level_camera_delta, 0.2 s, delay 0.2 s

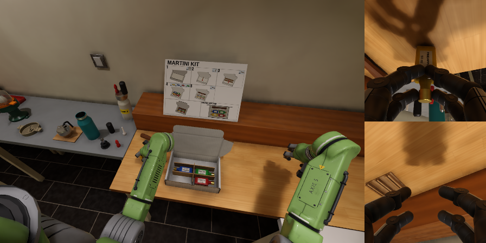R 476 571 340, 28 87 41, -79 -3 61, 34, tips 18 -25 147, 18 25 146, -18 25 146, -18 -25 146. L -198 700 448, -48 81 34, -58 0 -82, 0, tips 18 6 147, 18 -8 147, -18 -16 146, -18 16 147. Base. Camera 1631, 0 72 69, 100 0 0

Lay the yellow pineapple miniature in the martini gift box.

R500500500500500500501t500500500i500500500m500500500r500500500 L507454497500493500500t500497499i500504498m500505499r500494498 B500500500
